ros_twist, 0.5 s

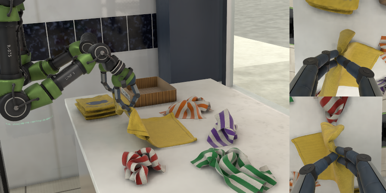R 451 -181 180, 11 0 -99, -98 14 -10, 0, tips 0 -8 145, 12 4 147, -12 4 146. L 450 88 179, 10 0 -99, 98 14 10, 0, tips 0 6 145, 12 -6 147, -12 -6 146. Base. Camera 137 -1485 644, 27 91 -30, 95 -30 -5

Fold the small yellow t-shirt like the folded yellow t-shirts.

right_twist: {linear: {x: -0.078, y: 0.002, z: -0.073}, angular: {x: 0.01, y: 0.20, z: 0.01}}
right_gripper: {position: 0.000}
right_thumb: {thumb_x: 0.000, thumb_y: 0.000, thumb_z: 0.000}
right_index: {index_x: 0.000, index_y: 0.000, index_z: 0.000}
right_middle: {middle_x: 0.000, middle_y: 0.000, middle_z: 0.000}
left_twist: {linear: {x: -0.078, y: 0.003, z: -0.074}, angular: {x: 0.02, y: 0.19, z: 0.01}}
left_gripper: {position: 0.000}
left_thumb: {thumb_x: 0.000, thumb_y: 0.000, thumb_z: 0.000}
left_index: {index_x: 0.000, index_y: 0.000, index_z: 0.000}
left_middle: {middle_x: 0.000, middle_y: 0.000, middle_z: 0.000}
cmd_vel: {linear: {x: 0.000, y: 0.000}, angular: {z: 0.000}}
